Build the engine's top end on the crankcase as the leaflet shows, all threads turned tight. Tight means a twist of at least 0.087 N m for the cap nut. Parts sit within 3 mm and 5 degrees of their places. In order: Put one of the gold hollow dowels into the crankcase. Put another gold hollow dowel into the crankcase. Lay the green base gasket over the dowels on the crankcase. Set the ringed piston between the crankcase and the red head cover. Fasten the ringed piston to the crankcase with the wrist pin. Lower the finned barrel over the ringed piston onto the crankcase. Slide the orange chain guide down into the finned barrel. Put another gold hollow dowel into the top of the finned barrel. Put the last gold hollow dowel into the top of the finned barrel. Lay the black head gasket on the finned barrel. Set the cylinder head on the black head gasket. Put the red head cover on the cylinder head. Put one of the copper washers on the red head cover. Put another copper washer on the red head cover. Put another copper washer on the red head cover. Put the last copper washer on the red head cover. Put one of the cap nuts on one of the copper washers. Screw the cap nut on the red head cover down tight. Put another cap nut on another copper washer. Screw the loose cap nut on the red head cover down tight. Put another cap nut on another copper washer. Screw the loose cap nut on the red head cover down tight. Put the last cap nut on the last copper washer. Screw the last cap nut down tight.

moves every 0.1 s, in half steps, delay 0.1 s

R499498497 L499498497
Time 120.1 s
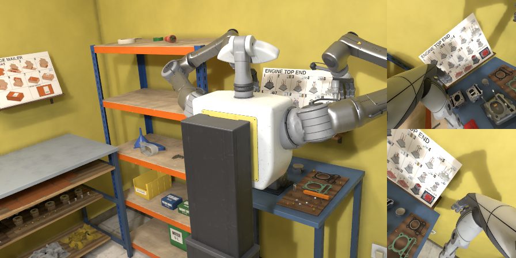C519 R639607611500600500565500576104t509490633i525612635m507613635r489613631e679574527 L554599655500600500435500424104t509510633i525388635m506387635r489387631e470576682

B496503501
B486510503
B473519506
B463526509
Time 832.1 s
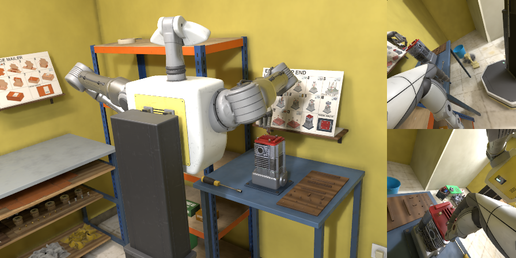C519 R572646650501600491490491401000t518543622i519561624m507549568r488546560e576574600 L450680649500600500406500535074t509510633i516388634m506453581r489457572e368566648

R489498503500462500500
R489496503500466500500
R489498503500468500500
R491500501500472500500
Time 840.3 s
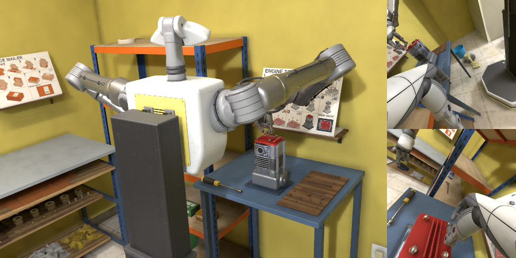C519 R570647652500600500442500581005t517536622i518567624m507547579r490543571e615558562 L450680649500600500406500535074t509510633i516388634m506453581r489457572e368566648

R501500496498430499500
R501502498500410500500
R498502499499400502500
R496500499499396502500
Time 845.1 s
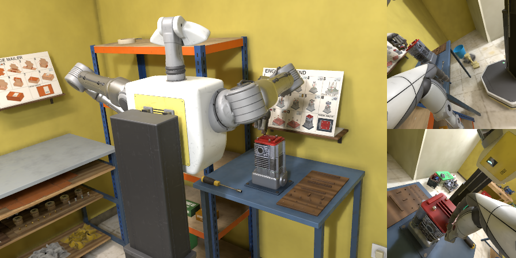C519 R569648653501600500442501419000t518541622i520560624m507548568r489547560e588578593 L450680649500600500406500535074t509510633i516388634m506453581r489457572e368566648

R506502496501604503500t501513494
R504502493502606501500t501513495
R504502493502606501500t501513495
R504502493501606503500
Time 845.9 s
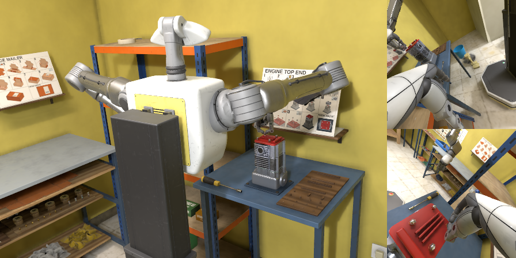C519 R570648653502600499418502557000t518541622i519561624m507548568r488547560e615566563 L450680649500600500406500535074t509510633i516388634m506453581r489457572e368566648

R500500494501554503500t501506498i501495498e499454491
R500500494502532501500t500499500i501500500
R500500494502514501500
Ri500501500
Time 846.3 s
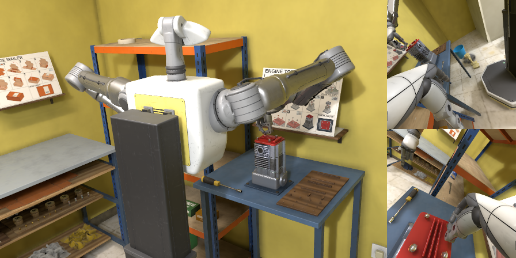C519 R570648652501600500442501581000t518541622i520561624m507548568r488547560e615558562 L450680649500600500406500535074t509510633i516388634m506453581r489457572e368566648

Rt500498500i500501500
Rt499498500i499502500
Rt499495500i499506500m500500501r500499501
Rm500499506r500498505
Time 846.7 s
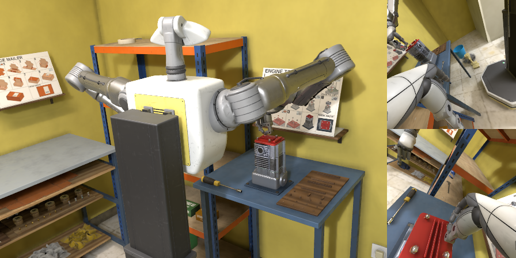C519 R570648652500600500442500582000t518539622i519563624m507548568r488547560e615558562 L451680649500600500406500535074t509510633i516388634m506453581r489457572e368566648

R501500498500488500500i499505499r501497507
R501498498500462500500i499500500m500500507r501497507
R501498498500434500500i500499500m500500506r501499506
R500498500498412499500m500500505r500500504
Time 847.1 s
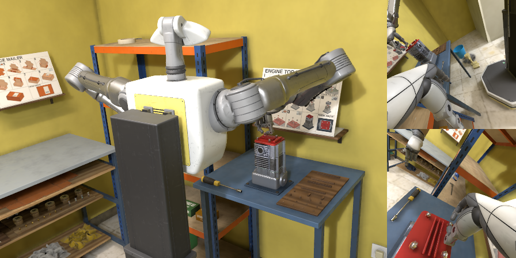C519 R570648652501600500427501569006t517536622i518568624m507547575r489543568e616567562 L450680649500600500406500535074t509510633i516388634m506453581r489457572e368566648

R500498500498400499500
R498498499500396500500m500500502
R496498499500396500500r500500501
R496496499498396499500
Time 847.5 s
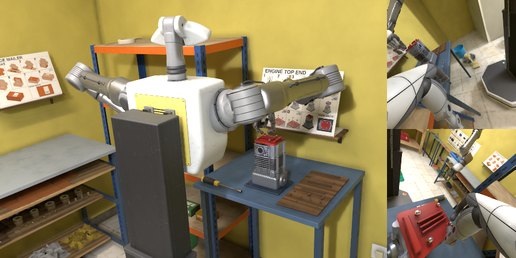C519 R570648652500600501400500500006t517535622i519567624m507547580r489543571e606578576 L451680649500600500406500535074t509510633i516388634m506453581r489457572e368566648

R497496497498396499500
R497496497499396497500
R497496495499396496500
R497496495497396495500
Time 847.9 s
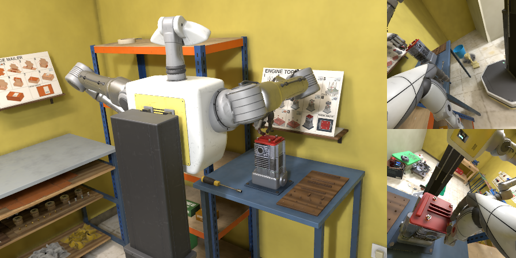C519 R570648653499600502430500429005t517535622i519567624m507547580r489543571e589579592 L450680649500600500406500535074t509510633i516388634m506453581r489457572e368566648

R499496496499396496500
R499496496499396496500
R500496494499394496500
R500496494499396496500e468442513
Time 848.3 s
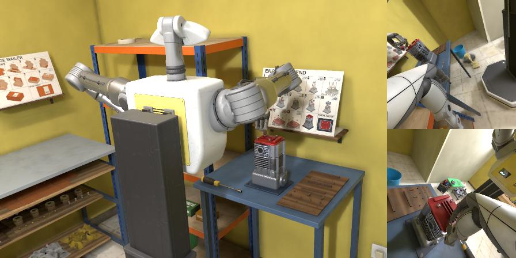C519 R569648652499600501501501400005t517535622i519567624m507547580r489543571e579572599 L450680649500600500406500535074t509510633i516388634m506453581r489457572e368566648

R501496496501396496500
R501496496501396498500
R502496494501396498500
R504494495501396498500
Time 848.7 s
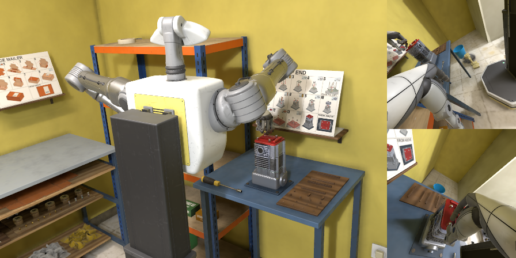C519 R569648652499600500572501431005t517535622i519567624m507547580r489543571e578558597 L450680649500600500406500535074t509510633i516388634m506453581r489457572e368566648

R501496496501396498500
R501496496500398500500
R501498496500398500500
R501498496502398501500
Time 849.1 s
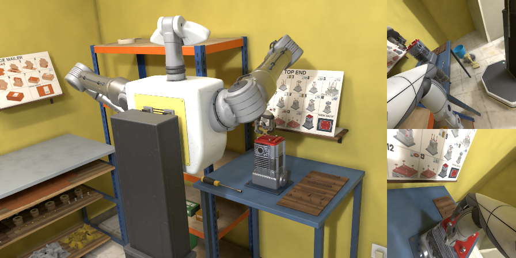C519 R570648652499600499600501504005t517535622i519567624m507547580r489543571e584546591 L450680649500600500406500535074t509510633i516388634m506453581r489457572e368566648

R501498496502398501500
R501498496502398501500e551474447
R501498496501406503500t500504500i500496500
R504498495501424503500t501505500i500495500
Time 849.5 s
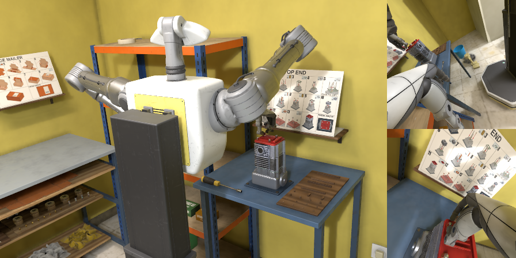C519 R570648652500600499568501573005t517535622i519567624m507547580r489543571e594540580 L450680649500600500406500535074t509510633i516388634m506453581r489457572e368566648

R503498497501450503500t501505500i501494500
R503498499501478503500t501505500i501494500
R501498498502510501500t501505500i500499499
R499498496502540501500t501505500e477504526
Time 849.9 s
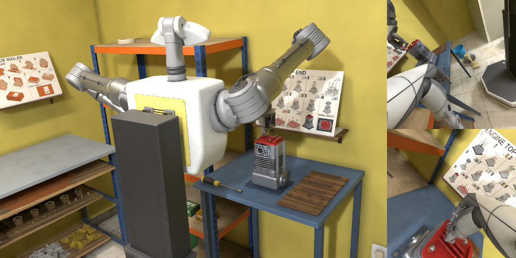C519 R571648652500600499543501590000t518541623i519562625m507547580r489543571e598540576 L451680649500600500406500535074t509510633i516388634m506453581r489457572e368566648

R497500497500566500500t501504498i501495497m500500499r500500499
R499500497500590500500t500504497i501492497m500500497r500500497
R501502498500602500500t500504498
R499502497500604500500t500505498m500500497r500500497e443534557
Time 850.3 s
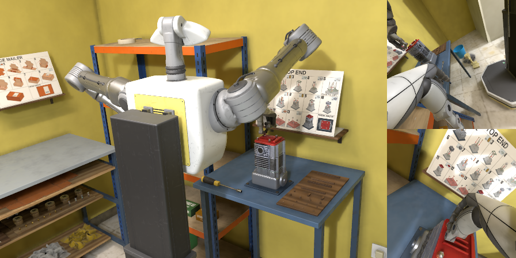C519 R570648652499600500584501555000t518541622i519561624m507547578r489543570e589543586 L450680649500600500406500535074t509510633i516388634m506453581r489457572e368566648

R499500497500606500500t501507497i501494498m500500497r500501497
R499502497500606500500t501508497m500500497
R498502499500604500500t501509496i501493497m500500497r500501497
R500502500498604499500t501510496m500500497
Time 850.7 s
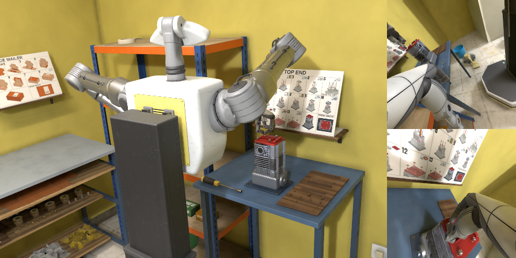C519 R570648652499600501598501479000t518541623i519560624m507547575r489544566e580552595 L450680649500600500406500535074t509510633i516388634m506453581r489457572e368566648

R500502500500604500500t501511496i502492496m500500497r500501497
R500502500501604498500t501511496i502491496
R503502499500604500500t501512495i502490495m499501498r500501498
R503502499500604500500t501512495i502489495m500501498r500501498
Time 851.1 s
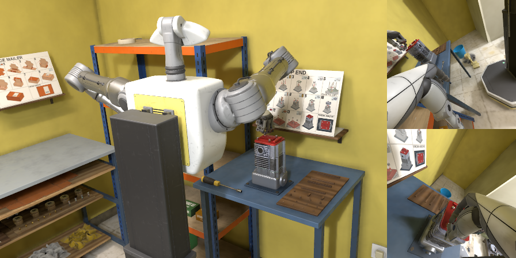C519 R569648652500600500555500416000t518541623i520561624m507547571r489545563e577566599 L450680649500600500406500535074t509510633i516388634m506453581r489457572e368566648

R503502499500606500500t501513494i502488494m500501498
R505502497500604500500t501513494m500500498r500501498
R505502497502604501500t501513494m500500498
R506502496501604498500t501513494
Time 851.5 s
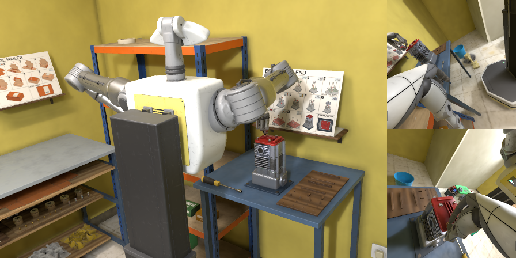C519 R569648653500600500480500402000t518542623i520561624m507548569r489547561e581577597 L450680649500600500406500535074t509510633i516388634m506453581r489457572e368566648

R506502496500606500500t501513494
R506502496500606500500t501513494e571512451
R506502494501604503500t501513494
R504502493501604503500t501513494
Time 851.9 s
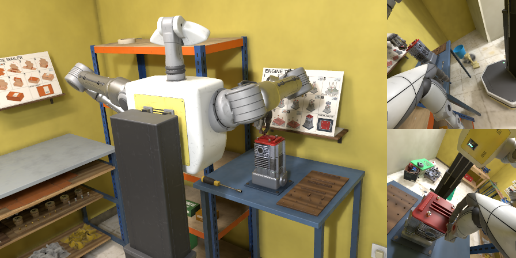C519 R569648653502600500417501445000t518542622i520561624m507548568r489547560e597579586 L450680649500600500406500535074t509510633i516388634m506453581r489457572e368566648

R504502493501606503500t501513495
R504502493501606503500t501513495
R504502493499604502500
R502502492499604502500e544458435
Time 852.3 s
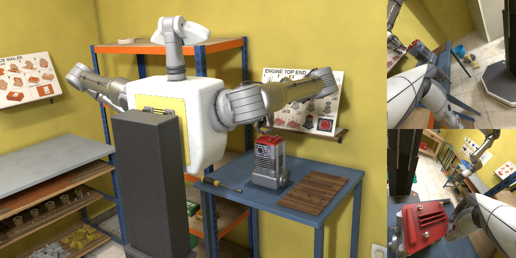C519 R570648653502600500402502521000t518542622i520561624m507548568r489547560e612575569 L451680649500600500406500535074t509510633i516388634m506453581r489457572e368566648

R502502492501596503500
R501502492501580503500
R500500494501556503500t501506497i501494497
R500500494501532503500t500499500i500499500
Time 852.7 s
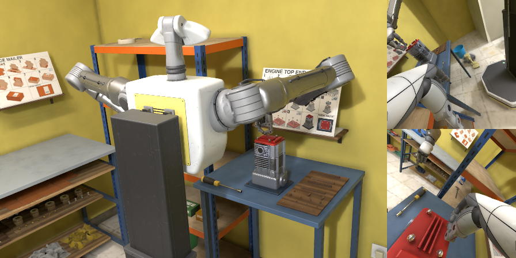C519 R570648653501600499434501575000t518542622i520561624m507548568r489547560e616562562 L450680649500600500406500535074t509510633i516388634m506453581r489457572e368566648

R500500494501516503500i500501500
Rt500499500
Rt500499500i500502500
Rt500498500
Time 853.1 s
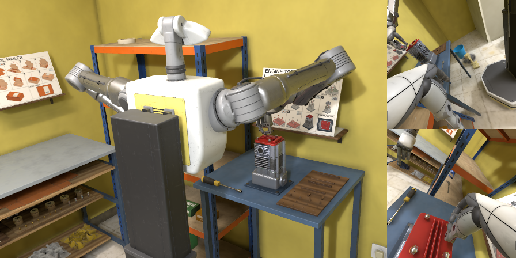C519 R570648652500600500443500582000t518541622i520562624m507548568r489547560e615560561 L450680649500600500406500535074t509510633i516388634m506453581r489457572e368566648

Rt499495500i499505500m500500501r500500501
Rt499495500i499505499m500499506r500498505
R499498497500486500500r500497507
R499498497500460500500i499500499m500500506r500497507
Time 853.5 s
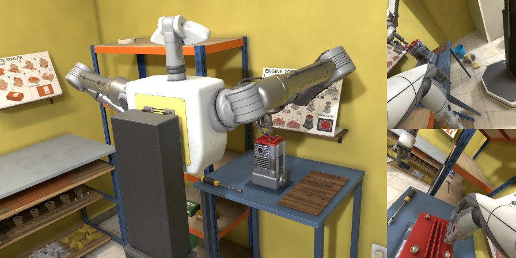C519 R570648652500600500442500581005t517536622i519567624m507547571r489545563e616561561 L450680649500600500406500535074t509510633i516388634m506453581r489457572e368566648

R501500498498434499500m500500506r500499506
R503500499498414499500m500500506
R500498500500400500500m500499504
R496498499500396500500m499500502r500500501
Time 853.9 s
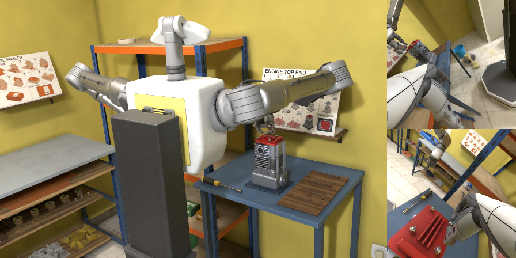C519 R571649652501600500408501539005t517535622i518567623m507547579r489544570e613575568 L451680649500600500406499535074t509510633i516388634m506453581r489457572e368566648

R496496499498396499500
R497496497498396499500
R497496497498396499500
R497496497499396497500
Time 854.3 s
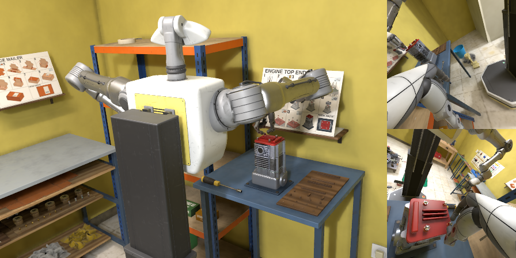C519 R570648653500600501404500471005t517535622i518567623m506547580r489544571e602579581 L450680649500600500406500535074t509510633i516388634m506453581r489457572e368566648

R497498495499396496500
R497496495499396496500
R497496495499396496500
R499496496499396496500
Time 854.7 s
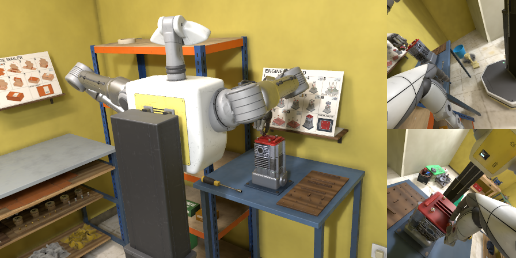C519 R569648652498600502462501407005t517535622i518567623m506547580r489544571e582577597 L450680649500600500406500535074t509510633i516388634m506453581r489457572e368566648

R501496496499396496500
R502496494499396496500e470446513
R502496494499396496500
R502496494501396498500
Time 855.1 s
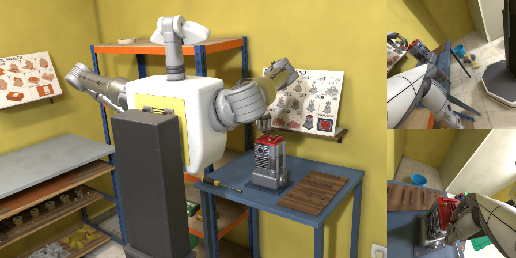C519 R569649652499600501540501408005t517535622i518567623m506547580r489544571e577565599 L450680649500600500406500535074t509510633i516388634m506453581r489457572e368566648

R502496494501396498500
R502496494501396498500
R501496496501396498500
R501496496500396500500
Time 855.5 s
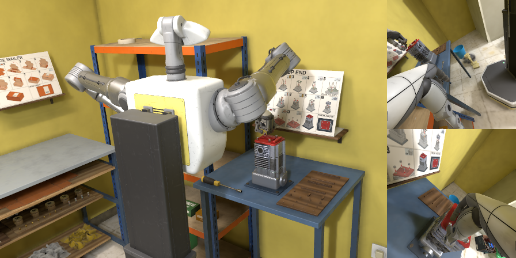C519 R570648652499600500593501465005t517535622i518567623m506547580r489544571e581552595 L450680649500600500406500535074t509510633i516388634m506453581r489457572e368566648

R501496496500398500500e528448465
R501498496502398501500
R501498496502398501500
R503498497501398503500
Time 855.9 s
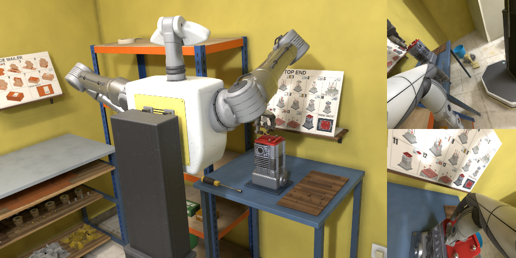C519 R570649652500600499591500542005t517535622i518567623m506547580r489544571e589543586 L450680649500600500406500535074t509510633i516388634m506453581r489457572e368566648

R503498497501406503500t500503500i500497500
R501498496502424501500t501505500i501496500
R501498496502450501500i501496500
R501498498501480503500t501505500i501495500
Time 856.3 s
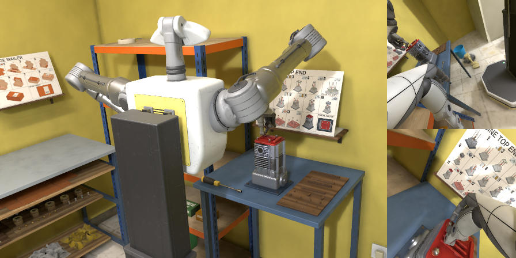C519 R570649652501600499547501588001t518539622i519565624m506547580r489544571e598541576 L451680649500600500406500535074t509510633i516388634m506453581r489457572e368566648

R501498498501510503500t501505500i500495500
R501498498501540503500t501505500i499500500e480504523
R499500496502566501500t500502499i500498499
R499500497500588500500t501505497i501495497m500500499r500500499
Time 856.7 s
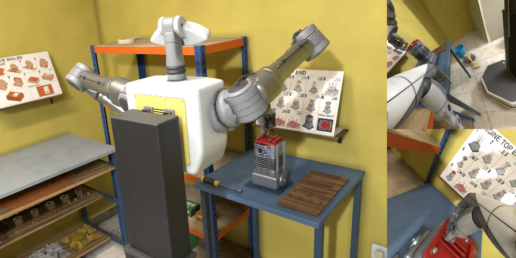C519 R570648652499600500560501580000t518542623i519563624m506547580r489544571e595541580 L450680649500600500406500535074t509510633i516388634m506453581r489457572e368566648

R500500500500600500500t500504498m500500497r500500497
R501500498498606499500t501506498i501495498e441532559
R499500497498606499500t501507498m500500497r500500497
R498500499499604497500t501508497i501495499m500500497r500501497
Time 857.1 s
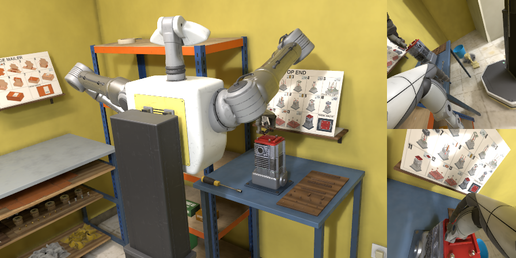C519 R570648651499600500598501518000t518541623i520560623m506547577r489544568e584547591 L450680649500600500406500535074t509510633i516388634m506453581r489457572e368566648

R500502500501604498500t501509496i500495498m500500497
R500502500500606500500t501510496i500494498m500500497r500501497
R501502498500604500500t501510496i501493497m500500497
R501502498500604500500t501511495i501492496m500500497r500501497
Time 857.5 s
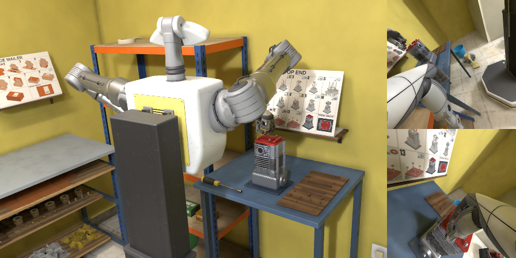C519 R569648652499600500582501443000t518541623i519561623m507547573r489545565e578559598 L450680649500600500406500535074t509510633i516388634m506453581r489457572e368566648

R503502499500604500500t501512495m500501497
R503502499500604500500t501513494i501490495r500501498
R503502497500604500500t501513494i502490495m500501498r500501498
R503502497500604500500t501513494m500501498
